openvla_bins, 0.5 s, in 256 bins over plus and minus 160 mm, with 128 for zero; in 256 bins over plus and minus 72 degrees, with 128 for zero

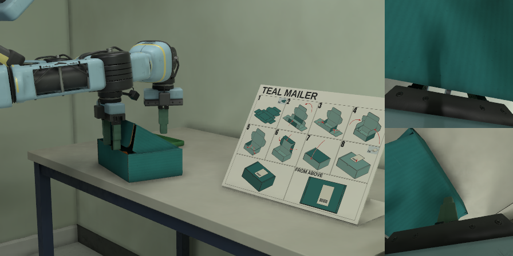R -85 4 1796, 0 98 18, 99 -3 15, 0. L -234 44 1764, 1 98 18, 47 16 -87, 70. Base. Camera 1235, -1 -98 -18

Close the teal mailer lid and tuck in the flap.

113 147 123 128 128 128 0 127 127 127 129 128 127 163 128 128 128
